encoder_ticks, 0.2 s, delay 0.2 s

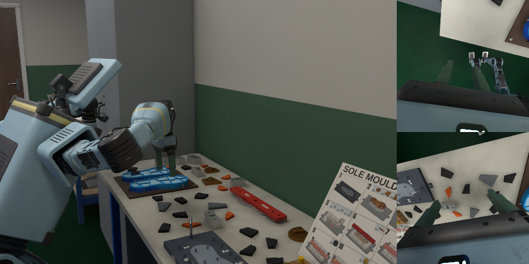R joints 58 106 -3 130 113 -102 51, 314 -427 176, 0 -8 -100, 24 97 -8, 110. L joints 136 62 -85 134 108 -98 -123, 362 250 124, 0 -1 -100, -28 -96 0, 44. Torso joints 355. Base. Camera -440 -1464 584, 64 74 -21, 75 -66 -1
2711,3249,2008,3525,3333,886,2630,110,3594,2757,1084,3572,3278,933,649,44,355,0,0,2048

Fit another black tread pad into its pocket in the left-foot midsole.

2899,3264,1822,3528,3315,867,2667,110,3595,2757,1084,3572,3278,932,649,44,355,0,0,2048
